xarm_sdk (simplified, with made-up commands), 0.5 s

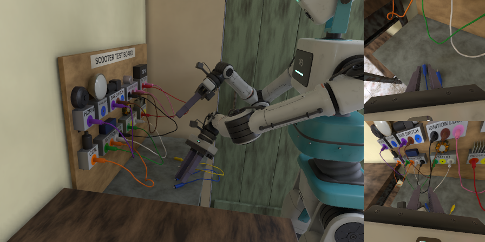R 544 -103 996, 61 46 -64, 22 -88 -42, 26. L 510 13 780, 45 43 -79, 68 -73 0, 23. Base. Camera 372 908 1320, 15 -93 -33, -98 -17 3
right.set_servo_cartesian([544.0, -103.1, 995.7, -146.8, -39.9, -8.6])
right.set_gripper_position(170)
left.set_servo_cartesian([510.4, 13.0, 779.5, -179.6, -38.1, 42.9])
left.set_gripper_position(153)
base.move(0.0, 0.0, 0.0)

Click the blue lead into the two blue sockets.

left.set_servo_cartesian([512.3, 15.1, 757.2, -179.6, -37.4, 42.9])
base.move(0.2, 0.0, 0.0)
